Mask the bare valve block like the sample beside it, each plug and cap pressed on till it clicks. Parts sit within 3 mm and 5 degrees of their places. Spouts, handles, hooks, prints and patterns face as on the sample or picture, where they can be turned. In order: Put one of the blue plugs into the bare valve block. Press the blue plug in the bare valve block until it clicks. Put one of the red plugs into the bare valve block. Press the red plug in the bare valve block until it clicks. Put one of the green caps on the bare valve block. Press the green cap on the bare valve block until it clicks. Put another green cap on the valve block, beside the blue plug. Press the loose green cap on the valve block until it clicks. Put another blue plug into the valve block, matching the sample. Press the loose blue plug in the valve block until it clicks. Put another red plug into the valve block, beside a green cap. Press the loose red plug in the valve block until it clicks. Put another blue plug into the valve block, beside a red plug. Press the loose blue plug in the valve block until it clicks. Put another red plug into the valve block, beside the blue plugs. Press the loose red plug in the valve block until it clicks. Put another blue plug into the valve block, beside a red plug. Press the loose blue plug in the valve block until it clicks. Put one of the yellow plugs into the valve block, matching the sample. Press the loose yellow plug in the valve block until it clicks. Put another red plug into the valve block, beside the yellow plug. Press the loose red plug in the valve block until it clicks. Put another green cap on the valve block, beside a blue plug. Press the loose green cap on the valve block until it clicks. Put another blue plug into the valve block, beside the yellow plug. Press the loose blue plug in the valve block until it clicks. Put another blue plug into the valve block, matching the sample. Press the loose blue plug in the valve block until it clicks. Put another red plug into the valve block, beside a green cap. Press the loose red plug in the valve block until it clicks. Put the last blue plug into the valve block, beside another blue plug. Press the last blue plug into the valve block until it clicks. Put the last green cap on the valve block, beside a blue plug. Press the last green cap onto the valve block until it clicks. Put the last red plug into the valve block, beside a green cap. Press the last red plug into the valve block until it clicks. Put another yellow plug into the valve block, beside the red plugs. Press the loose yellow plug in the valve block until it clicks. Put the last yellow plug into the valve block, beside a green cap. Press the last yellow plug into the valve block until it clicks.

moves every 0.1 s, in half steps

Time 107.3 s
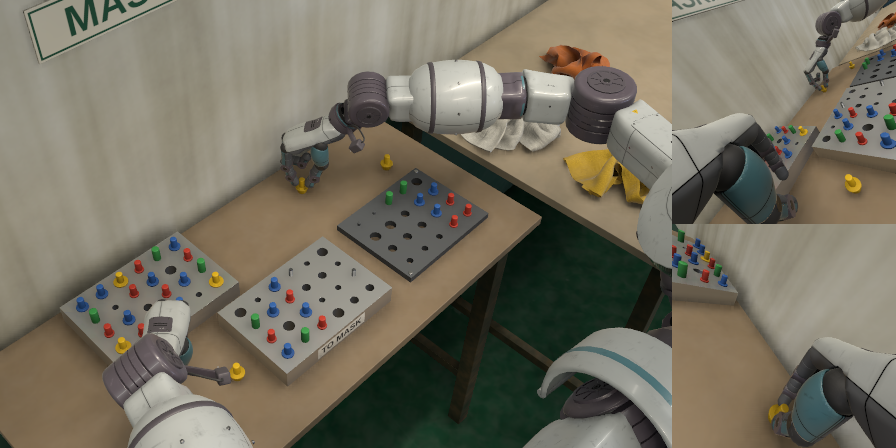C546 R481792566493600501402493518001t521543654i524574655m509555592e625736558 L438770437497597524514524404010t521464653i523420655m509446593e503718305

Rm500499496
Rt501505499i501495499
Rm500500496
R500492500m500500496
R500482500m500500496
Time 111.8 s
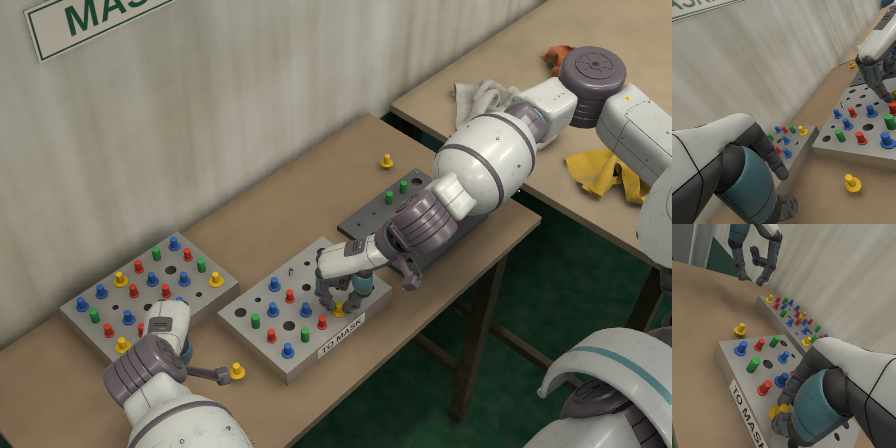C546 R501785475493600501402493518001t521543654i524574655m509554583e614721551 L438770437497597524514524404010t521464653i523420655m509446593e503718305

Rt500499500i500501500
Rt500499500i500501500
Rt500497500i499503500
Rt500494500i499506500m500500503
Ri499505500m500501504
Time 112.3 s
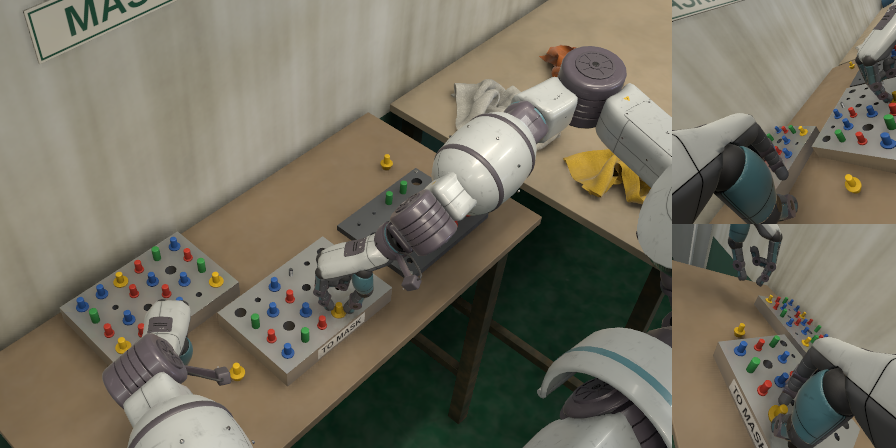C546 R501785475493600501402493518006t521540654i524577655m509554584e614721551 L438770437497597524514524404010t521464653i523420655m509446593e503718305

Rm500501505
Rm500501504
hold
R500498500m500500503
R498478501501500504500
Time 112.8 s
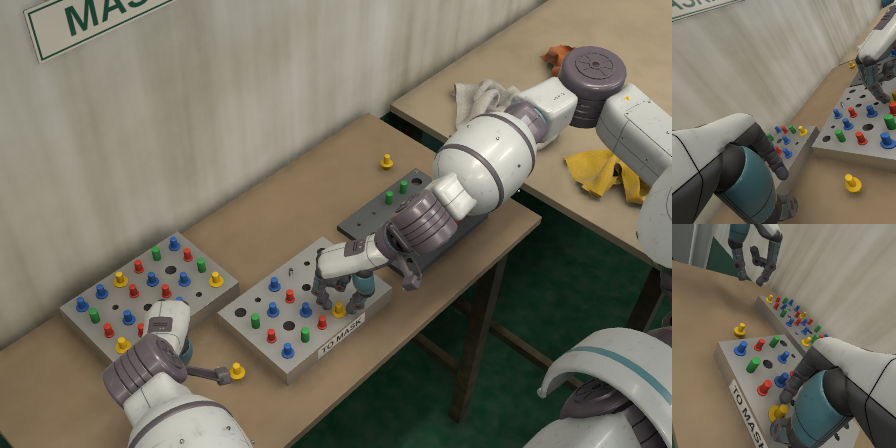C546 R501785475493600501402493518011t521536653i523580655m509555590e614721551 L438770437497597524514524404010t521464653i523420655m509446593e503718305

R494458502502500508500m500500502
R480462503503500510500m500500502
R470484504502500508500m500499502
R474510503500500506500e488508493
R490524501
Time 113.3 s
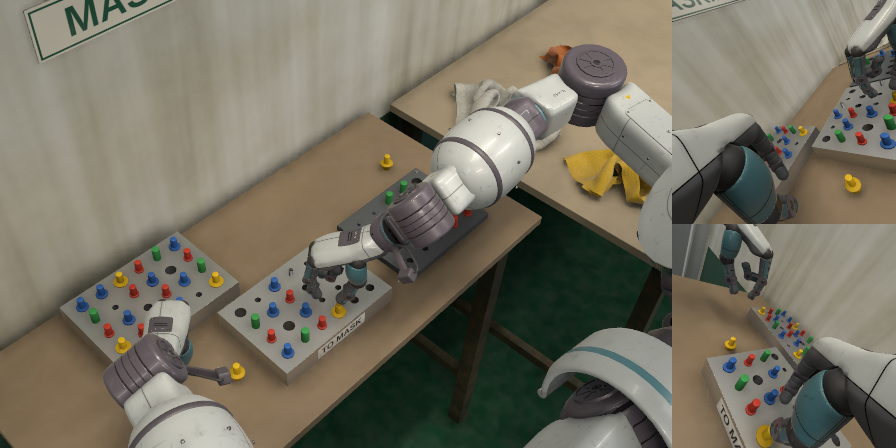C546 R496779476487599502403487518011t521536653i523580655m509554593e613719550 L438770437496597524514524404010t521464653i523420655m509446593e503718305

R502530499
R504538501
R501538502
R497532503t501495501
R493512504
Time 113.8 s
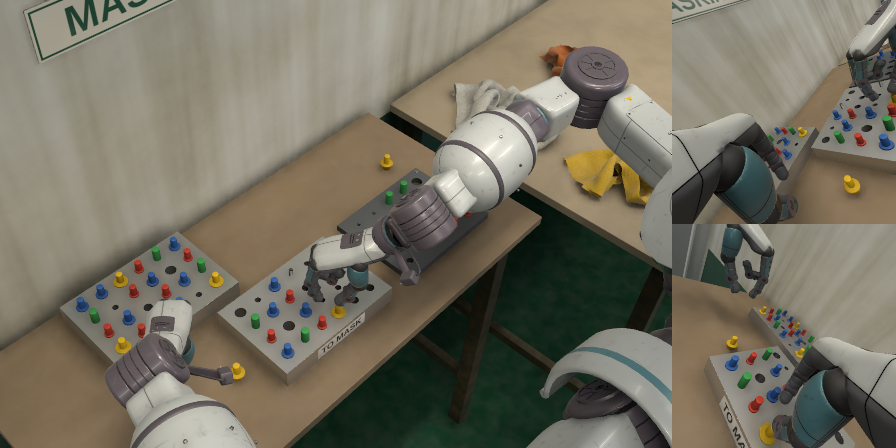C546 R497780475486599501403486518006t521541652i523580655m509554593e613721551 L438770436496597524514524404010t521464653i523420655m509446593e503718305

R488490503t501492502e497490497
R490486503e497484495
Rt500497501e499492498
R504496499t500501500
Rt500502500
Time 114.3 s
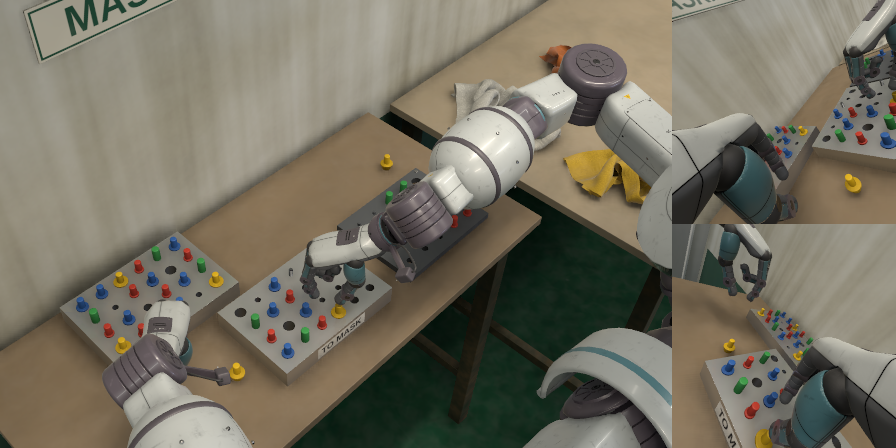C546 R496778476486599502403486518013t522534654i523580655m509554593e613719550 L438770436497597524514524404010t521464653i523420655m509446593e503718305

hold
hold
Rt500501500
L500502500
hold
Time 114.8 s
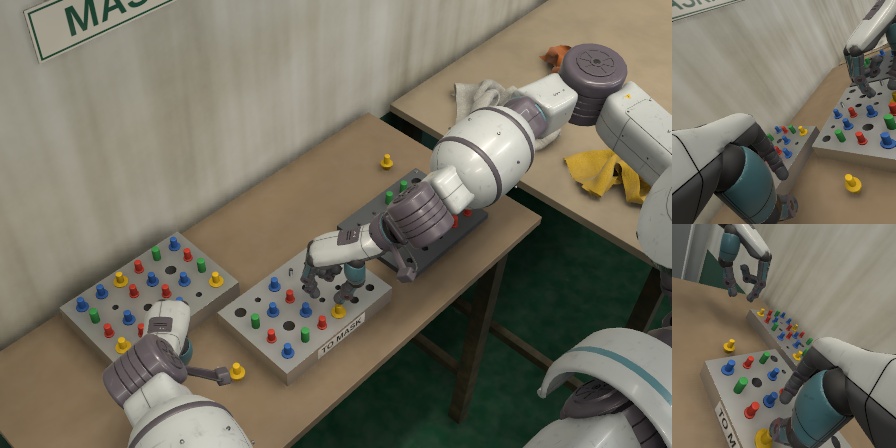C546 R496778476486599502403486518011t522536654i523580655m509554593e613719550 L438770437497597524514524404010t521464653i523420655m509446593e503718305

hold
hold
R512490513
R529482530499500498500
R553484552e562488531
R570494568499500498500e585492542
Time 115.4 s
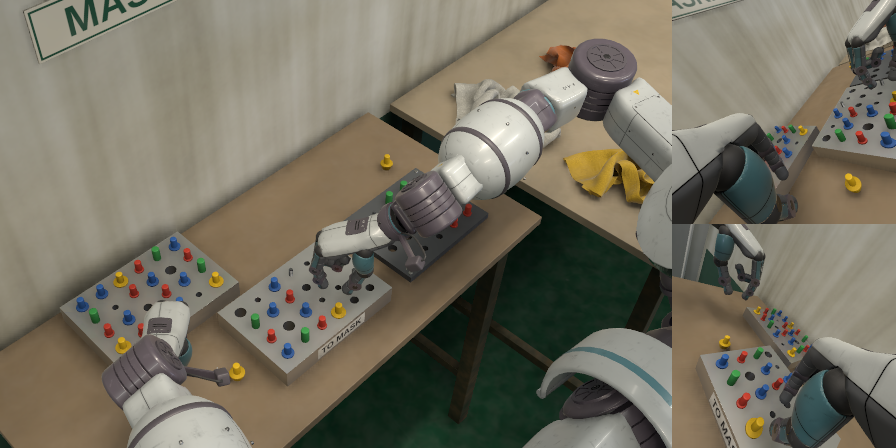C546 R501776481487599502403487518011t522536654i523580655m509554593e620718554 L438771437497597524514524404010t521464653i523420655m509446593e503718305

R579500578499500498500e601498546
R579502578499500496500e604502543
R578502577e605502536
R578500577499500496500e610496531
R578500577499500496500
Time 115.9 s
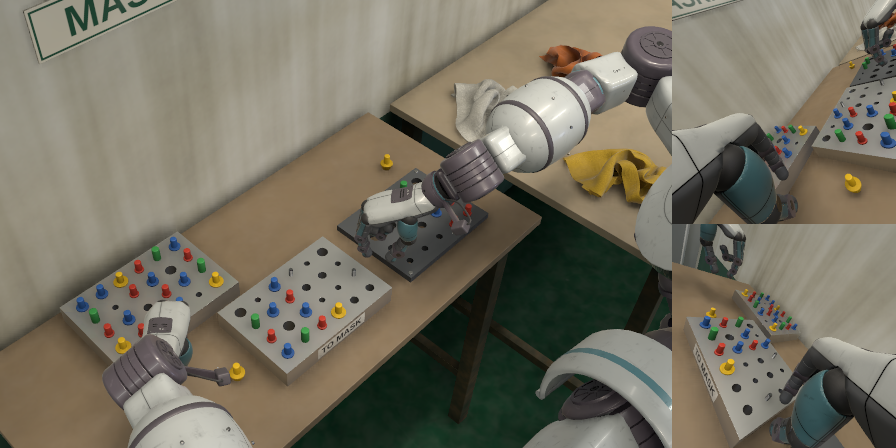C546 R522776501488599502402488518011t522536654i523580655m509554593e647718564 L438771437497597524514524404010t521464653i523420655m509446593e503719305

R579498578499500496500 L500498500
R579502578499500496500e609506514
R578500577499500496500e612502510
R578500577e608502502
R578502577501500496500e607502499
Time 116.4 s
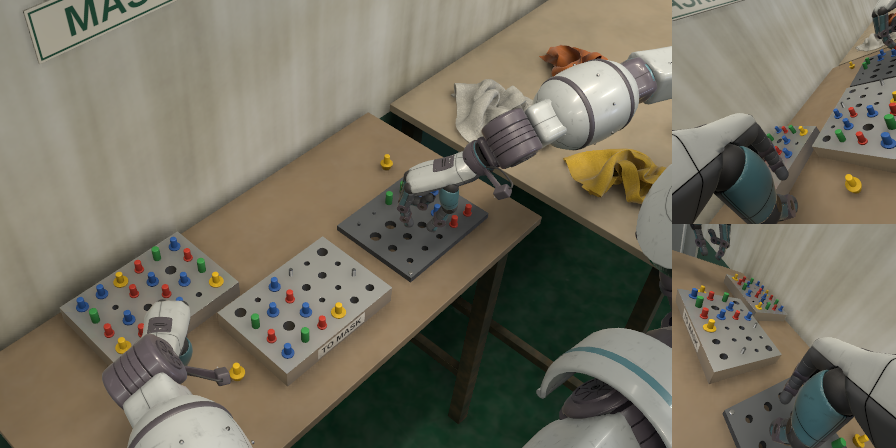C546 R542776521490599501402490518011t522536654i523580655m509554593e677719568 L438770437497597524514524404010t521464653i523420655m509446593e503718305

R576510577e602508494
R570518570499500496500
R559540559
R543548545499500496500
R525556524
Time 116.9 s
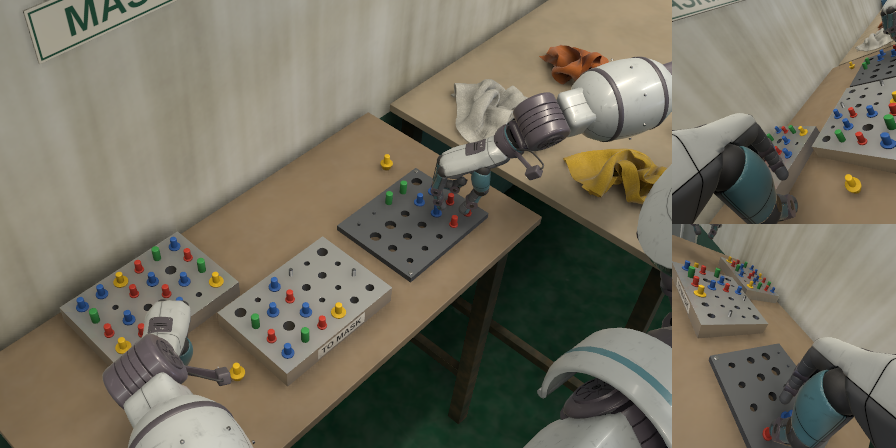C546 R559783537492600501402492518011t522536654i523580655m509554593e699724566 L438770437496597524514524404010t521464653i523420655m509446593e503718305

R509552510e508518500
R500542500
R499530498
hold
R500506500
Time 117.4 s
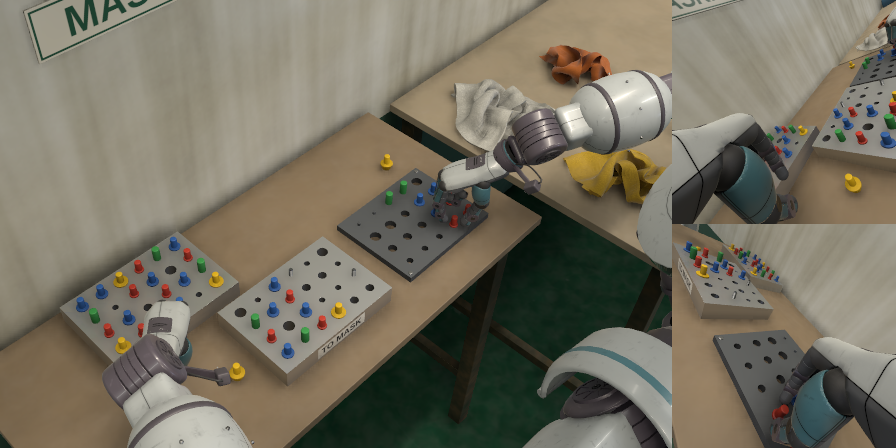C546 R560792538493600501402493518011t522536654i523580655m509554593e700728566 L438771437497597524514524404010t521464653i523420655m509446593e503718305

hold
hold
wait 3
L502498499
hold
hold
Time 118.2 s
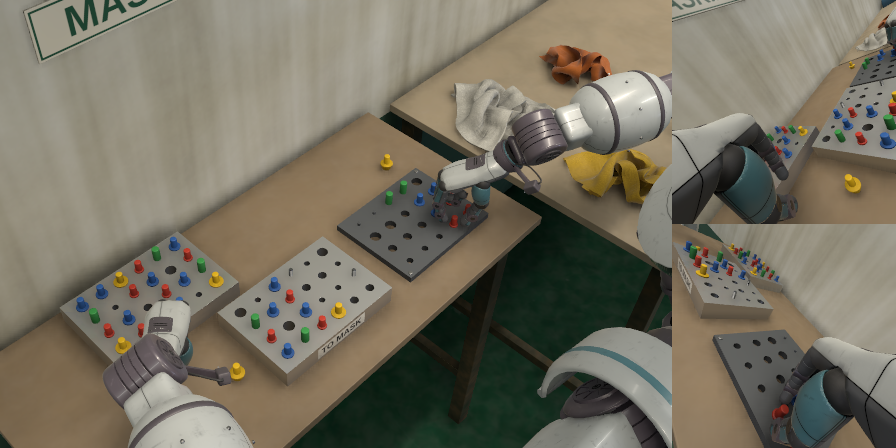C546 R560792539493600501402493518011t522536654i523580655m509554593e699728566 L438770437496597524514524404010t521464653i523420655m509446593e503718305

hold
Rt499503500i500497500
Rt500506500i501494500
Ri501494500
Rt500506500i501493500
Rt500505500i501494500
Rt500505500i501494500
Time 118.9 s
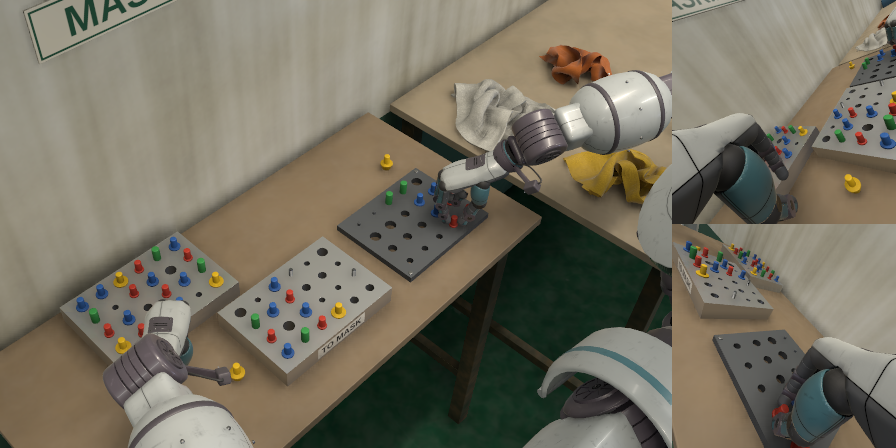C546 R560792539493600501402493518001t522543654i524573656m509554593e699728566 L438770437497597524514524404010t521464653i523420655m509446593e503718305

Rt500503499i500496499m500500499
Rt500505498i500494498m500500496
hold
Ri501495498m500500496
Rm500500496
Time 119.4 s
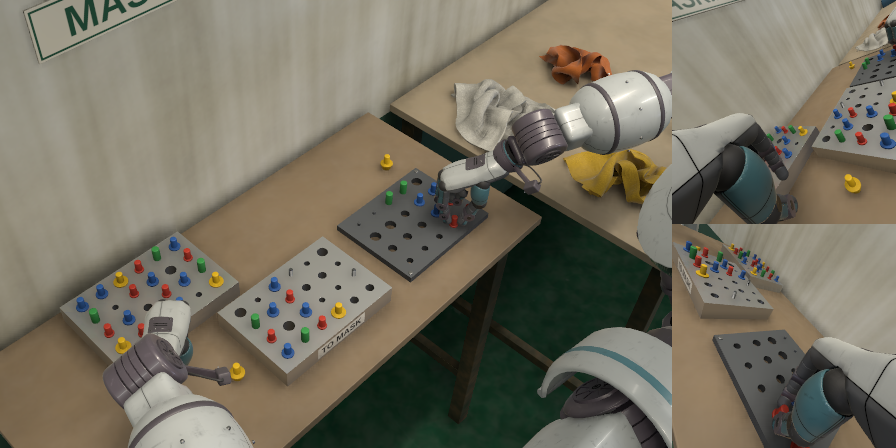C546 R560792539493600501402493518000t522543654i524572655m509554589e699728566 L438770437497597524514524404010t521464653i523420655m509446593e503718305

R500496500
R500490500m500500496
R500480500
R500472500
R500462500
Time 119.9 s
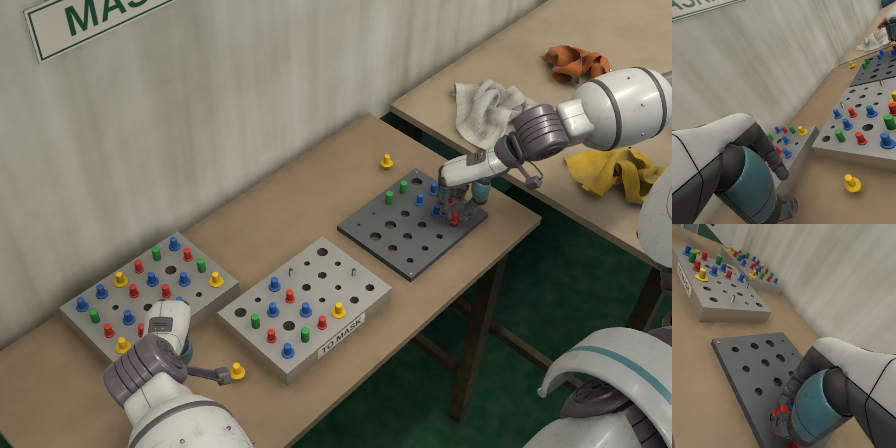C546 R560789539493600501402493518000t522543653i524572655m509554584e700727566 L438770437497597524514524404010t521464653i523420655m509446593e503718305

R498452499
R484440488e482466501
R466438474e460462504
R445448455e432464508
R428468440e407470508
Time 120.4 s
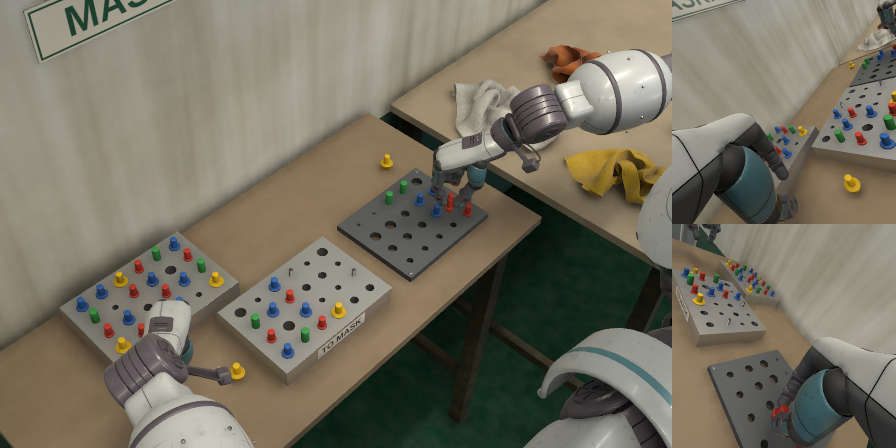C546 R554775534493600501402493518000t522543653i524572655m509554584e692719567 L438770437496597524514524404010t521464653i523420655m509446593e503718305

R420486432e389478504 L498502501
R418496431e389488502
R418498431e387490497
R418502431e386490491
R418500431e391488486
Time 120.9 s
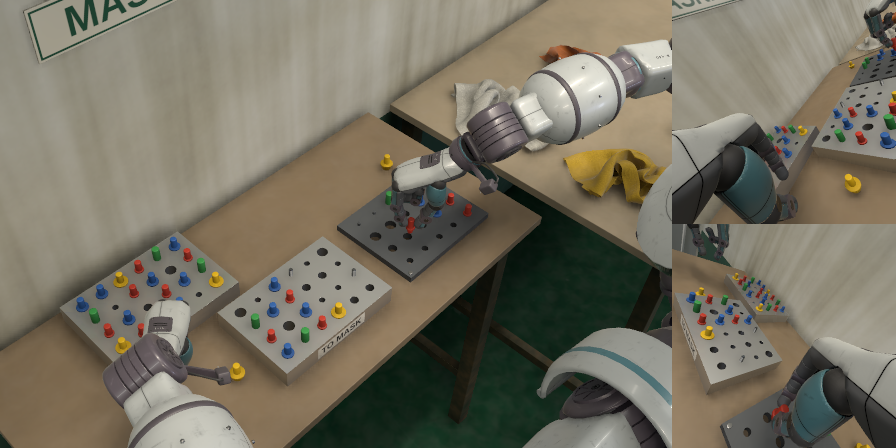C546 R533773516494600501402494518000t522543653i524572655m509554584e664715567 L438770437496597524514524404010t521464653i523420655m509446593e503718305

R419500430e392494481
R418498431e392496477
R419502430e393498470
R418500431e393494464
R418496431e399494461
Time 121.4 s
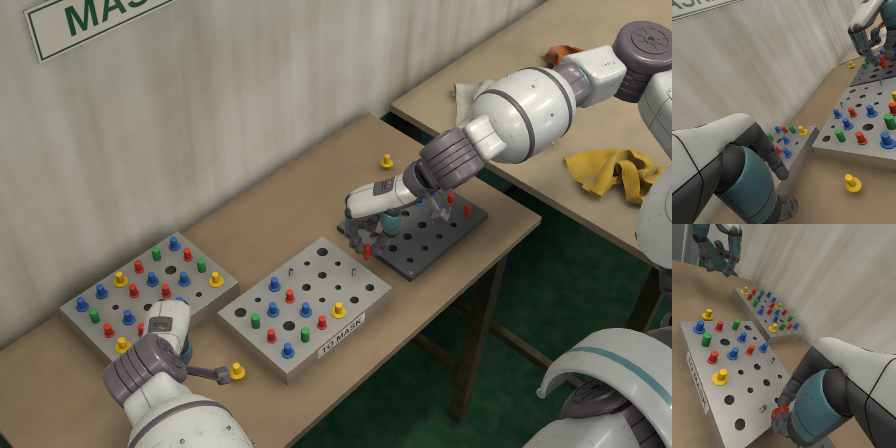C546 R512773498494600501402494518000t522543653i524572655m509554584e635713560 L438770437496597524514524404010t521464653i523420655m509446593e503718305

R422506432e405504461
R425506437e413504459
R441520449e429512465
R455524462e450512474
R478534481
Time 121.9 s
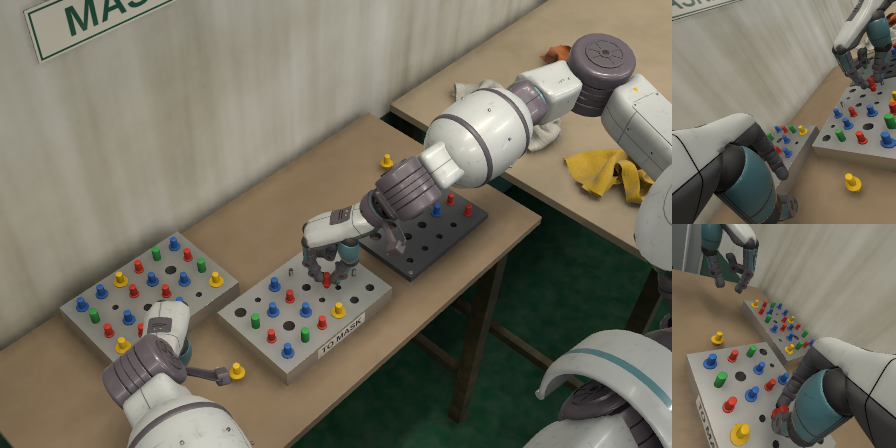C546 R495777483494600501402494518000t522543653i524572655m509554584e615715550 L438771437497597524514524404010t521464653i523420655m509446593e503719305

R492528494
R502520499
R500508500501500502500
R500500500
hold
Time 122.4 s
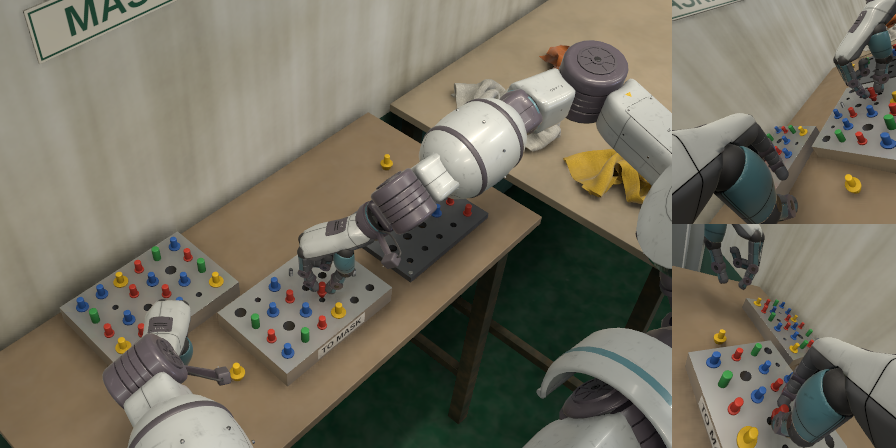C546 R493780482493600501402493518000t522543653i524572655m509554584e613717550 L438770437497597524514524404010t521464653i523420655m509446593e503718305

hold
R501506502
R502514499
R502518499
R500516500t501505499m500501499
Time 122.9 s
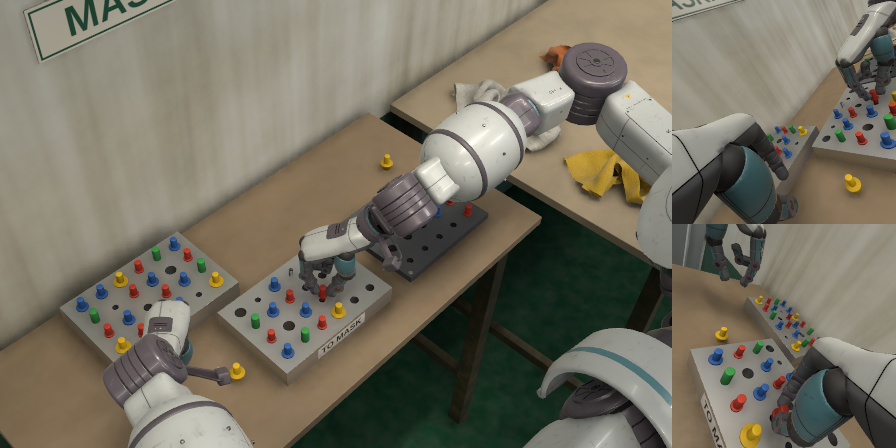C546 R494783482493600501402493518000t522543653i524572655m509554584e613719550 L438770437497597524514524404010t521464653i523420655m509446593e503718305

R500514500
R500514500
hold
R500504500
hold
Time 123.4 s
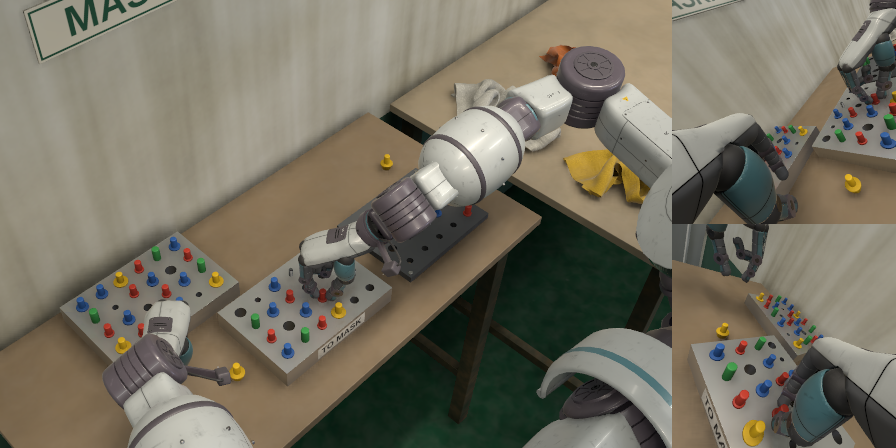C546 R494785482493600501402493518000t522543654i524572655m509555583e613720550 L438770437497597524514524404010t521464653i523420655m509446593e503718305

hold
Rt500502499i500498499
Rt500499500i500499500
Ri500501500
Rt500499500
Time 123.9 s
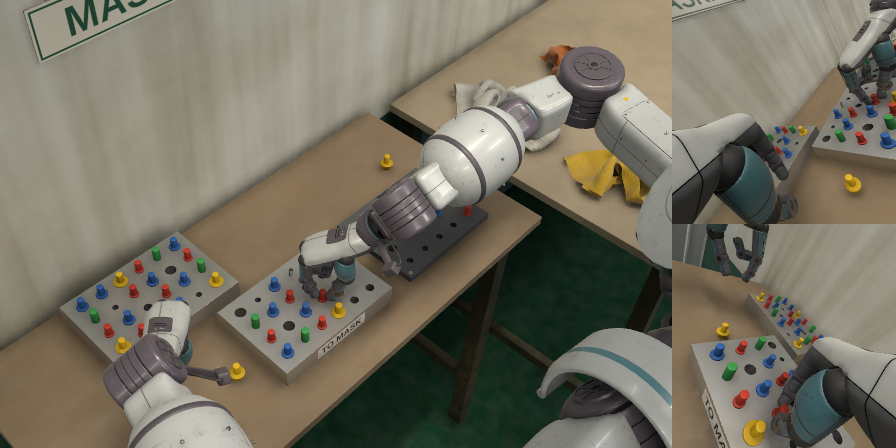C546 R494785482493600501402493518002t522542654i524573655m509555583e613721550 L438770437497597524514524404010t521464653i523420655m509446593e503718305

Rt500499500i500501500
Rt500499500i500501500
Rt500495500i499505500m500500501
Rt500494500i499507500m500499504
Rt500495500i499505500m500498505
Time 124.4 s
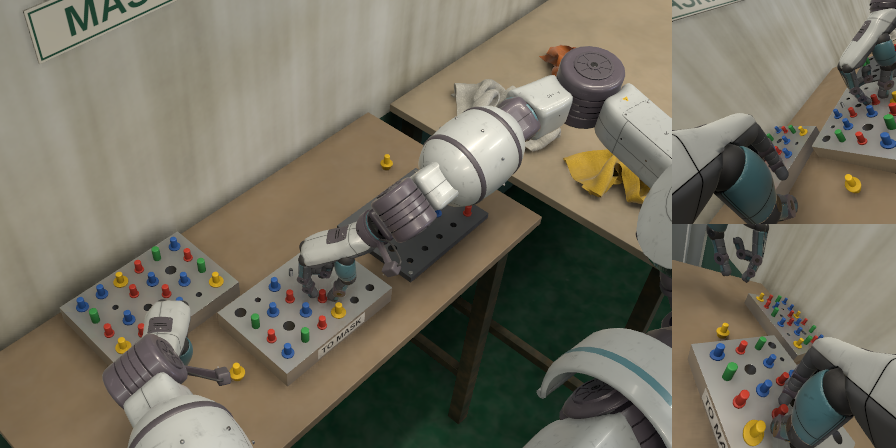C546 R494785482493600501402493518008t522538654i523578655m509555584e613721550 L438770437497597524514524404010t521464653i523420655m509446593e503718305

Rt500498500m500499505
Rm500499504
Rm500500503
Rm500500503
hold
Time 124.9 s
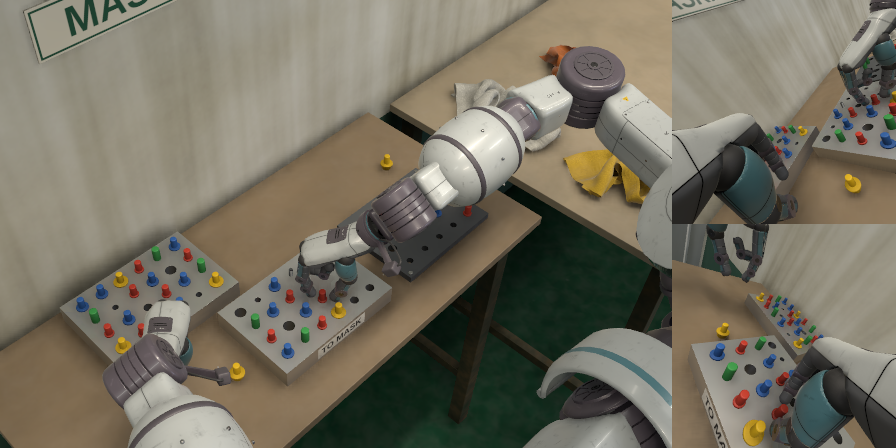C546 R494785482493600501402493518010t522536654i523580655m509553591e613721550 L438770437497597524514524404010t521464653i523420655m509446593e503718305

R498486501501500502500m500501502e504486501
R496464501502500506500e506478500
R488456501502500508500e504478499
R474472503501500510500e495492495
R470498504e491508496
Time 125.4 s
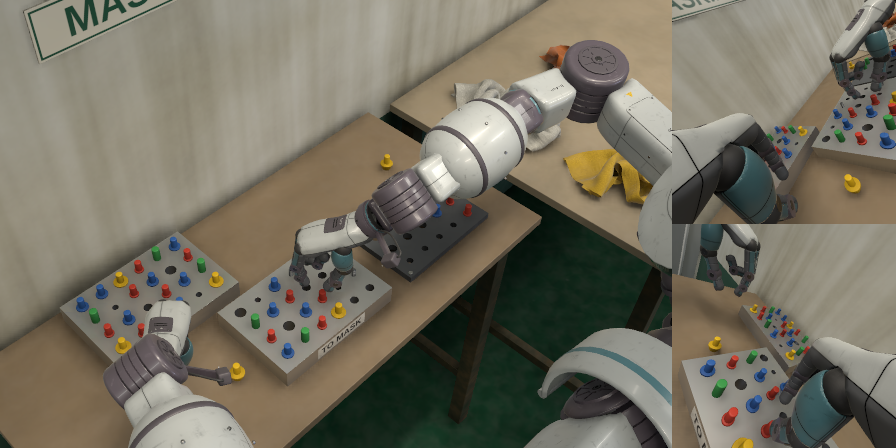C546 R490778483487599502402487518011t522536654i523580655m509554593e613717550 L438770436496597524514524404010t521464653i523420655m509446593e503718305

R482518503501500504500e491514496
R496528501
R504534501
R504538501
R499538504
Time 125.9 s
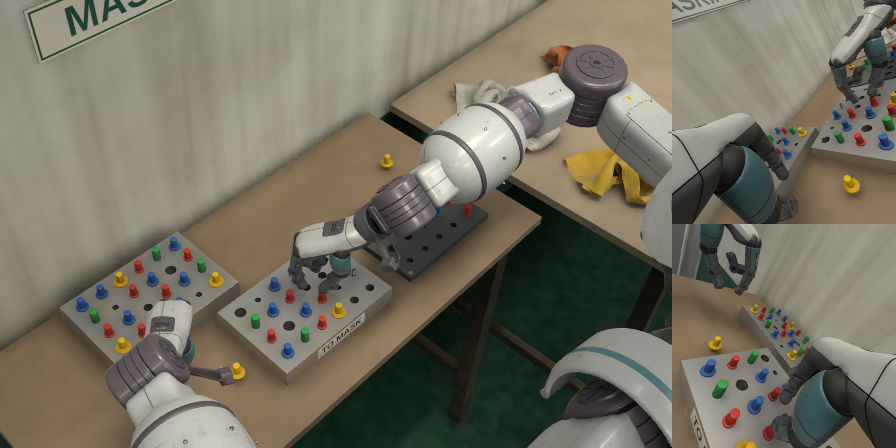C546 R490780482486599502402486517006t521540652i523580655m509554593e612719550 L439770436496597524514524404010t521464653i523420655m509446593e503718305

R493524506
R489500507t501494501
R489488505t500494501
R494488502t500496501e499490498
Rt500500501
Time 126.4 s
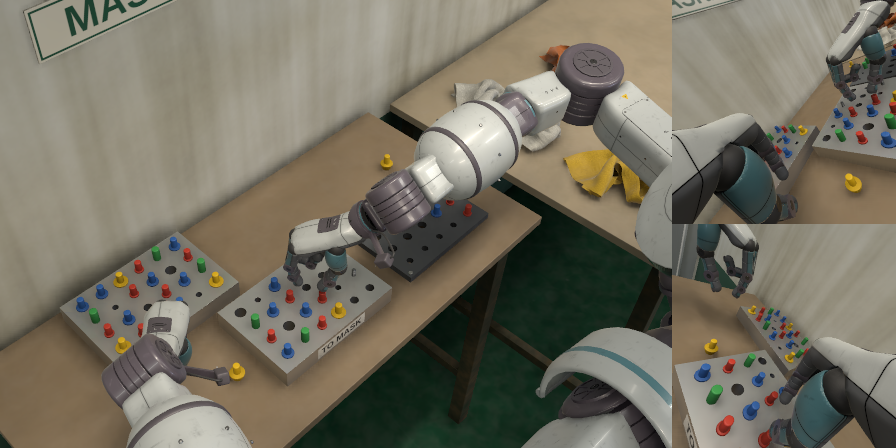C546 R488779483487599502402487518013t521534653i523580655m509554593e612718549 L437771437497597524514524404010t521464653i523420655m509446593e503718305

Rt500501500
hold
R503496512t500501499
R513486527
R528482551499500498500
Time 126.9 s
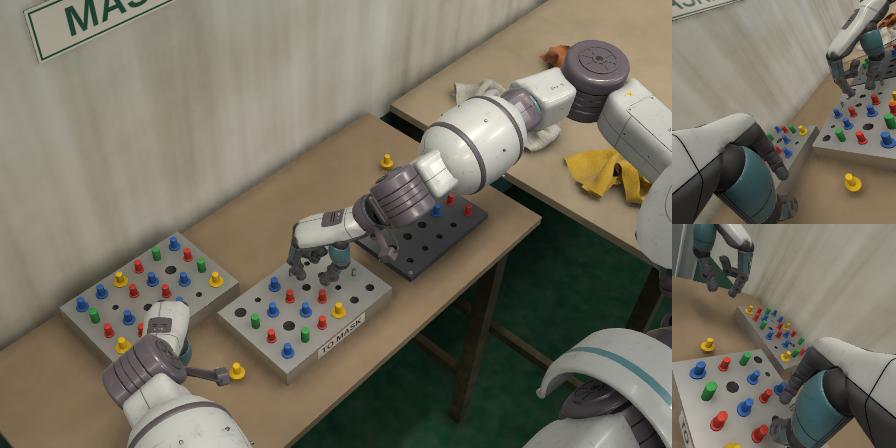C546 R490776486486599503403486518011t522536653i523580655m509554593e614717551 L438771437497597524514524404010t521464653i523420655m509446593e503718305

R543488576e570492537
R550498594499500498500e584496542
R554502602499500496500e587502541
R554502602e588502537
R553500600499500496500e585504531
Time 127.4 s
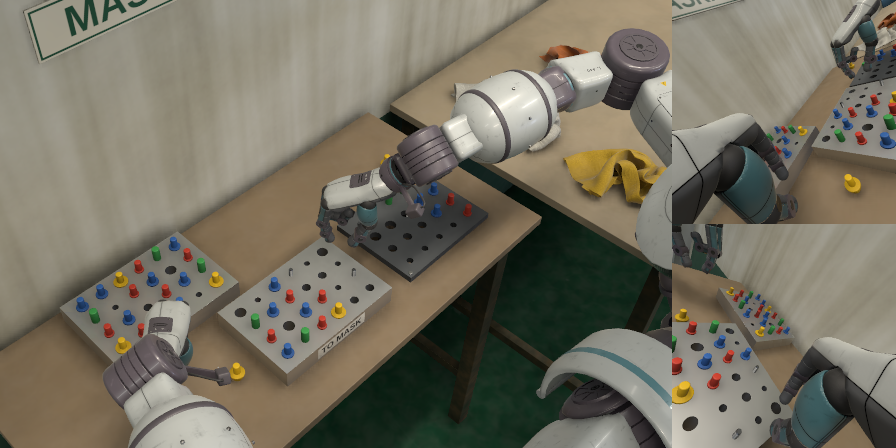C546 R503776511488599502402488518011t522536653i523580655m509554593e634717560 L438770437497597524514524404010t521464653i523420655m509446593e503719305

R553498598499500496500e588500528
R555504597e583504524
R553500600499500496500e582502520
R553502600e574506515
R553504598499502496500e574508514
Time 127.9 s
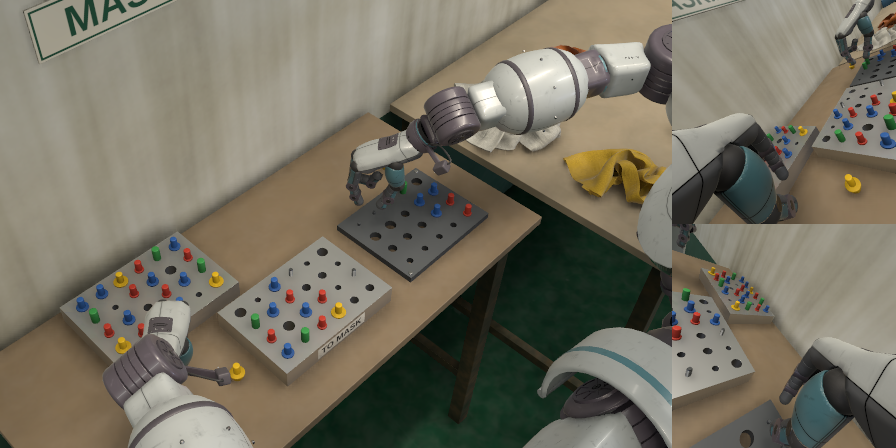C546 R517776536491600502402491518011t522536653i523580655m509554593e656718566 L438770437497597524514524404010t521464653i523420655m509446593e503718305

R550510596e569510511
R545524585499500496500
R537540569
R524554545
R512558522
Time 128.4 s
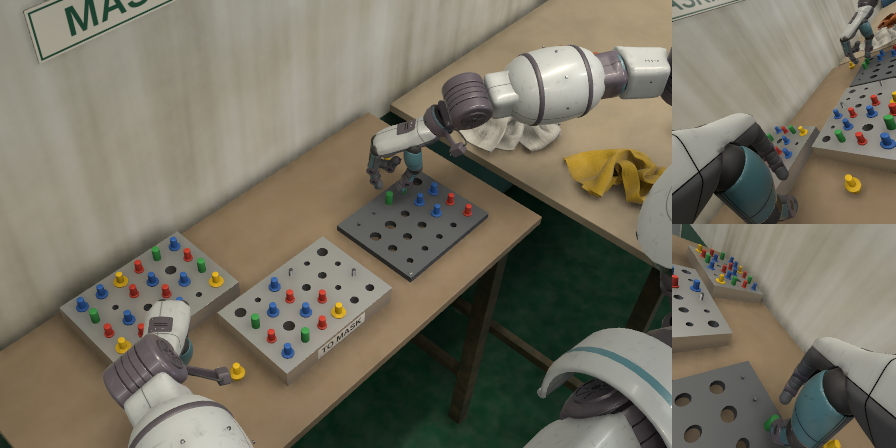C546 R527785554493600501402493518011t522536653i523580655m509554593e669724568 L438770437497597524514524404010t521464653i523420655m509446593e503718305

R503550505e502516501
R500536500e498510501
R499522498
hold
hold
